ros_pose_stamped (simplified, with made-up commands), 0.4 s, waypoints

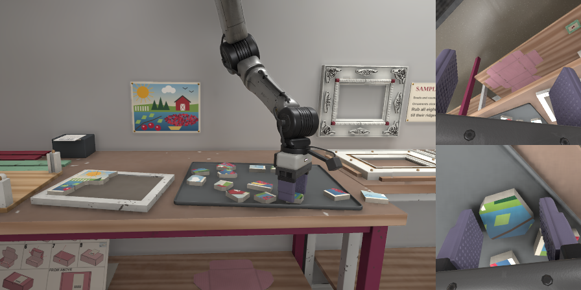R -82 -49 26, -1 0 -100, 99 13 -1, 59. L 525 -64 276, 0 0 -100, 0 -100 0, 94. Base. Camera 530 309 292, -68 -70 -21, -71 70 1
right_pose: {position: {x: -0.0819, y: -0.0486, z: 0.0260}, orientation: {x: -0.658, y: -0.753, z: 0.002, w: 0.002}}
right_gripper: {position: 0.0590}
left_pose: {position: {x: 0.5250, y: -0.0638, z: 0.2758}, orientation: {x: 1.000, y: 0.000, z: 0.000, w: 0.000}}
left_gripper: {position: 0.0940}
base: {forward: 0.0000, left: 0.0000, turn_left: 0.000}

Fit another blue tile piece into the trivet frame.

right_pose: {position: {x: -0.0817, y: -0.0484, z: 0.0261}, orientation: {x: -0.658, y: -0.753, z: 0.002, w: 0.001}}
right_gripper: {position: 0.0450}
left_pose: {position: {x: 0.5250, y: -0.0639, z: 0.2757}, orientation: {x: 1.000, y: 0.000, z: 0.000, w: 0.000}}
base: {forward: 0.0001, left: 0.0000, turn_left: 0.000}
